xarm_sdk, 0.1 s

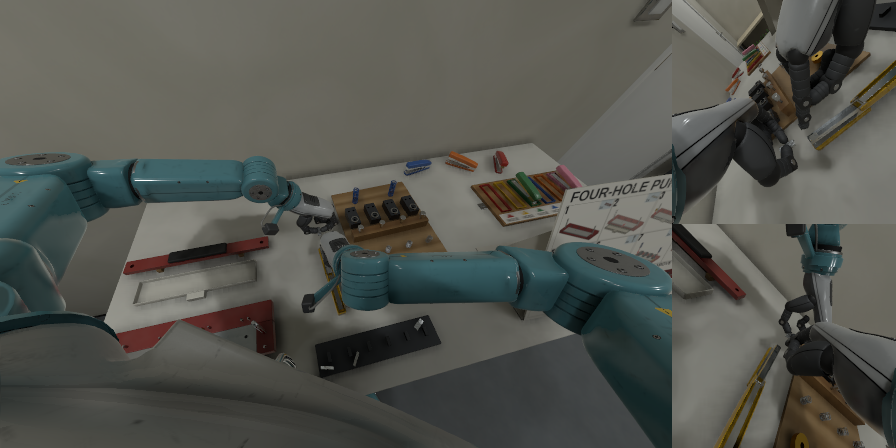R 376 111 57, 9 5 -99, 81 58 10, 0, tips 24 81 91, 21 110 123, 6 43 75. L 460 175 44, 0 0 -100, -58 82 0, 0, tips 17 -34 106, 19 -54 108, 7 -44 63. Base. Camera 153 24 534, 56 20 -80, 33 -94 0
right.set_servo_cartesian([376.5, 111.2, 56.8, 174.2, 0.3, 125.4])
right.set_gripper_position(0)
right.move_thumb(24.0, 81.1, 91.2)
right.move_index(20.8, 109.5, 122.7)
right.move_middle(6.4, 43.3, 74.7)
left.set_servo_cartesian([459.7, 175.0, 44.5, 179.8, 0.1, -144.7])
left.set_gripper_position(0)
left.move_thumb(17.3, -34.4, 106.5)
left.move_index(18.9, -54.3, 108.3)
left.move_middle(6.6, -44.4, 63.4)
base.move(0.0, 0.0, 0.0)

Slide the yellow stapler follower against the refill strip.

right.set_servo_cartesian([377.7, 112.1, 52.3, 173.9, 0.1, 125.5])
right.move_thumb(25.5, 83.0, 88.6)
right.move_index(21.0, 108.9, 123.1)
right.move_middle(6.4, 43.2, 74.7)
left.set_servo_cartesian([459.6, 174.9, 44.5, 179.8, 0.1, -144.7])
left.set_gripper_position(1)
left.move_thumb(18.4, -39.4, 104.5)
left.move_index(20.1, -49.7, 105.8)
left.move_middle(6.6, -44.5, 63.3)
base.move(-0.1, 0.0, 0.0)
